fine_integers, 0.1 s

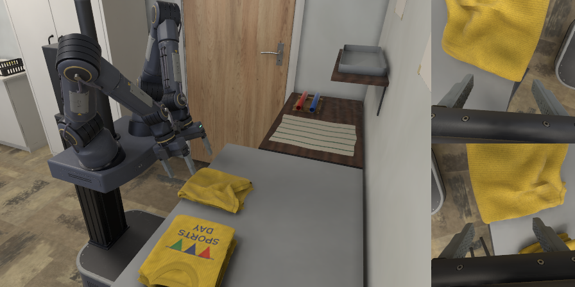R 373 -104 101, 39 0 -92, 92 -2 39, 87. L 373 29 101, 39 3 -92, -91 -12 -39, 87. Base. Camera 825 -853 693, -35 80 -48, 92 39 -1
37310,-10357,10100,20197,19847,4040,8704,37330,2929,10121,-21239,18676,-3925,8734,0,0,0

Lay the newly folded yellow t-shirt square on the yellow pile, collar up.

35243,-10204,9250,19539,19306,4856,8204,35270,2864,9277,-20366,18403,-4850,8234,-4,0,0
